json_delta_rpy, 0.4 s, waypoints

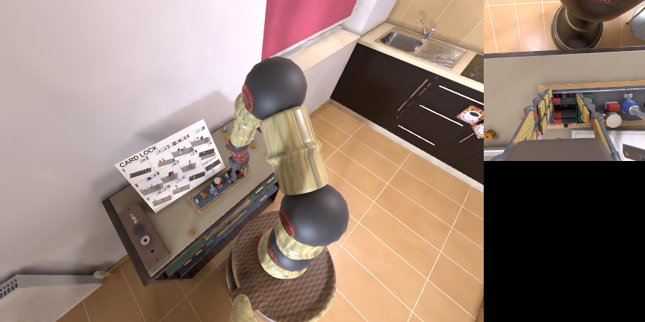R 441 -55 53, 0 0 -100, -21 98 0, 55. Base. Camera 37 157 905, 47 -26 -84, -49 -87 0

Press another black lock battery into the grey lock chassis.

{"arm": {"position": {"x": 0.0, "y": -0.3, "z": 10.2}}}
